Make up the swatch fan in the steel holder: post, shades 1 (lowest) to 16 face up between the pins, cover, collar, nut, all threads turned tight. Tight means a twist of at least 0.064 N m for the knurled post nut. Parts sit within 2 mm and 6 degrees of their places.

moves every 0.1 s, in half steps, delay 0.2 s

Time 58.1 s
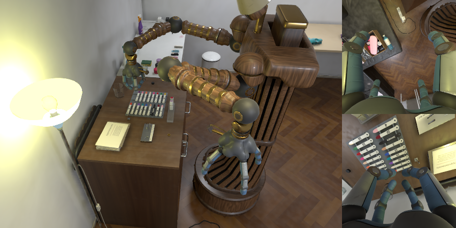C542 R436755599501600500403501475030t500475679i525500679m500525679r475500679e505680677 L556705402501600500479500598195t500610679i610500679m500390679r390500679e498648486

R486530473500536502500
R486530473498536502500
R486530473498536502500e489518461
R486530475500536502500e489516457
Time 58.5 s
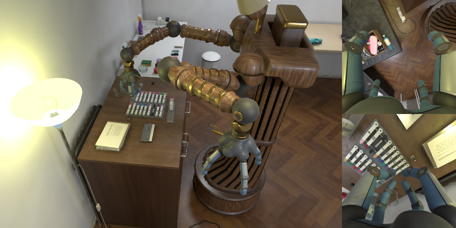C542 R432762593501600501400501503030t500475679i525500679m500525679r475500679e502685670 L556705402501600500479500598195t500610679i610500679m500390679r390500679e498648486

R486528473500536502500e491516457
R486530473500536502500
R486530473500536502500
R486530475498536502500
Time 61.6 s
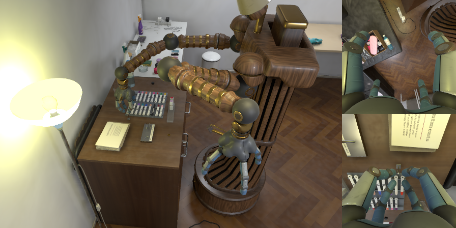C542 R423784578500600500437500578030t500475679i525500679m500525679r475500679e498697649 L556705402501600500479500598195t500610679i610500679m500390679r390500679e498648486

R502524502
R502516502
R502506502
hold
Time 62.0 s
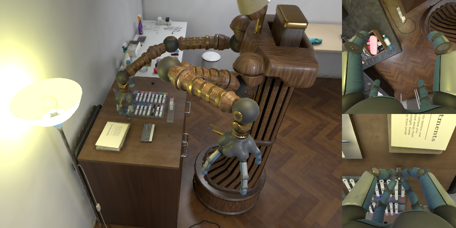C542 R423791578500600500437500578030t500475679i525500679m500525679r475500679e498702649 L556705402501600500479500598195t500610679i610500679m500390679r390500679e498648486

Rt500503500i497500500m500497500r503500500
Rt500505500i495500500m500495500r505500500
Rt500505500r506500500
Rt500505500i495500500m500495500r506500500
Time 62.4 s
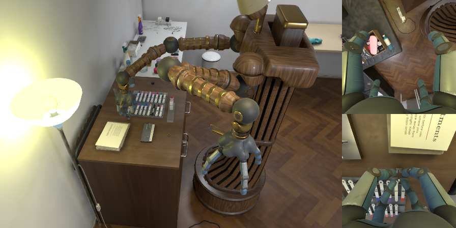C542 R423792578500600500437500578027t500477679i524500679m500524679r476500679e498702649 L556705402501600500479500598195t500610679i610500679m500390679r390500679e498648486

Rt500505500i495500500m500495500r506500500
Rt500505500i495500500m500495500r506500500
Rt500505500i494500500m500494500r506500500
Rt500505500i494500500m500494500r507500499
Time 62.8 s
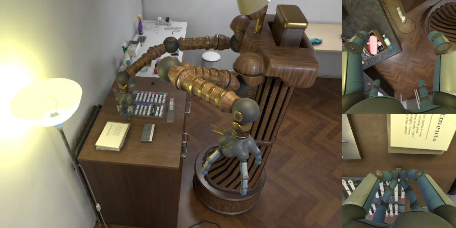C542 R423792578500600500437500578015t500483679i518500679m500518679r483500680e498702649 L556705402501600500479500598195t500610679i610500679m500390679r390500679e498648486

Rt500506500i494500500m500494500r507500499
Rt500506499i494500499m500494499r507500499
Rt500503499r503500499
Rt500505496i491500494m500491494r509500494
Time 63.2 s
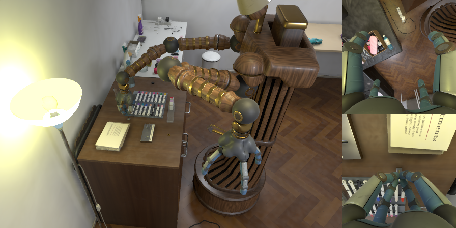C542 R423792578500600500437500578004t500489680i512500680m500512680r489500680e498702649 L556705402501600500479500598195t500610679i610500679m500390679r390500679e498648486

Rt500510494i485500490m500485490r515500490
Rt500513492i481500487m500481488r520500487
Rm500482489r519500488
Ri482500489
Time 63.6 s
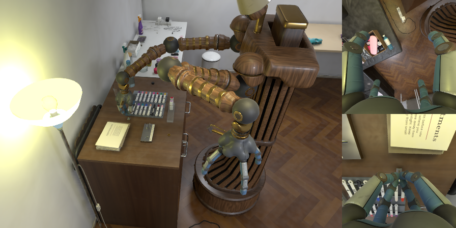C542 R423792578500600500437500578001t500490679i511500679m500510679r491500679e498702649 L556705402501600500479500598195t500610679i610500679m500390679r390500679e498648486

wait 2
R504486502
R504474502e500482494
R502462502e500478494
R506456498
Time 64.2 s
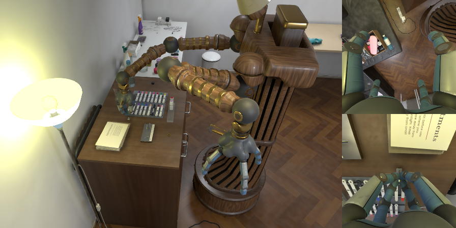C542 R423791578500600500437500578000t500490679i511500679m500510679r491500679e498700649 L556705402501600500479500598195t500610679i610500679m500390679r390500679e498648486

R519466480
R533480461
R549490438500498500500
R560494425e499496466
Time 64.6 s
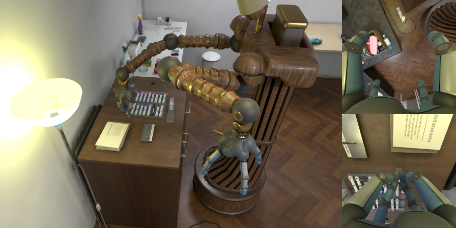C542 R425784576500600500437500578000t500490679i511500679m500510679r491500679e498697650 L556705402501600500479500598195t500610679i610500679m500390679r390500679e498648486

R566498421e499496458
R566498419e498496454
R564498419500498500500
R564498421
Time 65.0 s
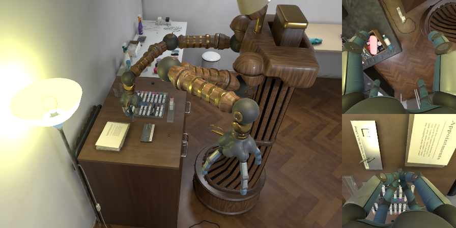C542 R436783560500600500436500577000t500490679i511500679m500510679r491500679e498695644 L556705402501600500479500598195t500610679i610500679m500390679r390500679e498648486

R564498421
R562500425498498500500e504506448
R551502440e505502456
R535506459
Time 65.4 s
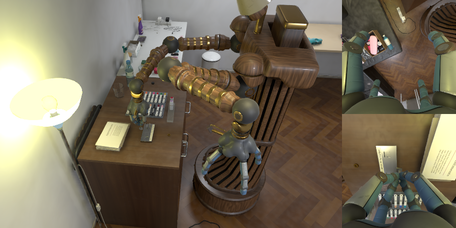C542 R450783542500600500436500577000t500490679i511500679m500510679r491500679e498695634 L556705402501600500479500598195t500610679i610500679m500390679r390500679e498648486

R520512476
R513512489
R506506498
hold
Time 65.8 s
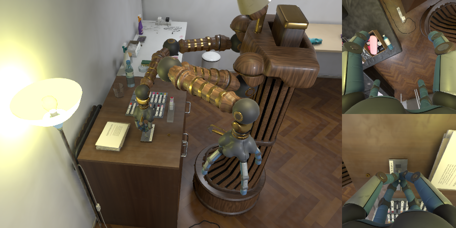C542 R458785531500600500435500576000t500490679i511500679m500510679r491500679e499696626 L556705402501600500479500598195t500610679i610500679m500390679r390500679e498648486

hold
hold
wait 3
R504506502
R504514500
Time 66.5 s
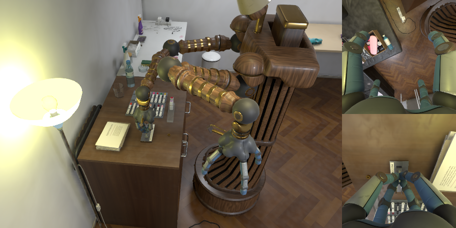C542 R458786531500600499435500576000t500490679i511500679m500510679r491500679e499697626 L556705402501600500479500598195t500610679i610500679m500390679r390500679e498648486

R504514500
R502508500
R502504502i482499490m500483490r519499488
R502504502
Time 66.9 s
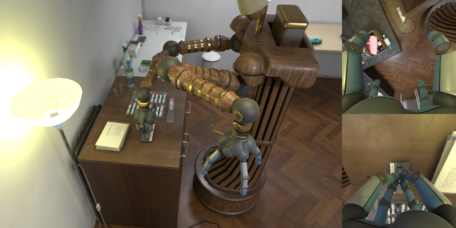C542 R458789530500600499435500576000t500490679i511500679m500510679r491500679e499699625 L556705402501600500479500598195t500610679i610500679m500390679r390500679e498648486

R502506502
R502506502
hold
hold
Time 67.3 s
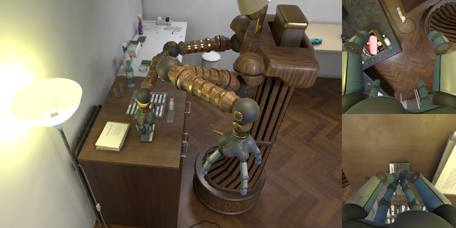C542 R458790530500600499435500576000t500490679i511500679m500510679r491500679e499699625 L556705402501600500479500598195t500610679i610500679m500390679r390500679e498648486

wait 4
Rt500506496i491500494m500491495r510499494
Rt500499500i499500500m500499500r501500500
Ri501500500m500501500r499500500
Rt500499500i501500500m500502500r498500500
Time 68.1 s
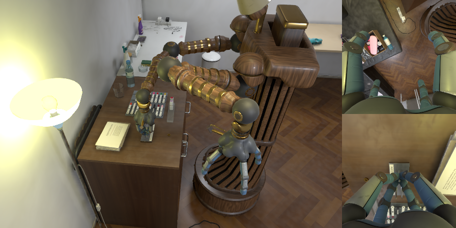C542 R458791530500600499435500576001t500490679i511500679m500511679r490500679e499700625 L556705402501600500479500598195t500610679i610500679m500390679r390500679e498648486

Rt500499499i502500499m500502499r498500499
Rt500498499i502500499m500503499r498500499
Rt500492500i509500500m500508500r492500500
Rt500490500i510500500m500510500r489500500
Ri508500500
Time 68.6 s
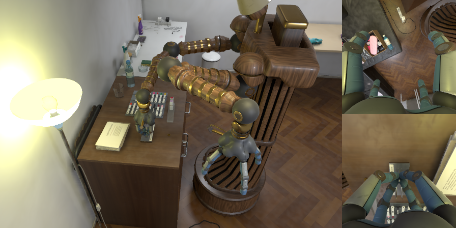C542 R458791530500600499435500576011t500485678i515500679m500515678r486500679e499700625 L556705402501600500479500598195t500610679i610500679m500390679r390500679e498648486

hold
Ri501500500r498500500
hold
hold
hold
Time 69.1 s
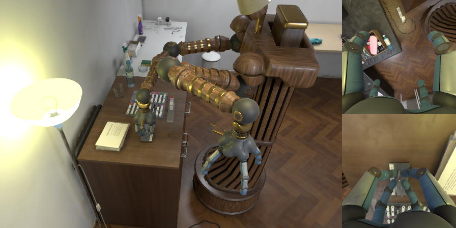C542 R458791530500600499435500576026t500477678i523500679m500523679r477500679e499700625 L556705402501600500479500598195t500610679i610500679m500390679r390500679e498648486

R502480502
R502464502e499480492
R502460502
R503466508
R497482532
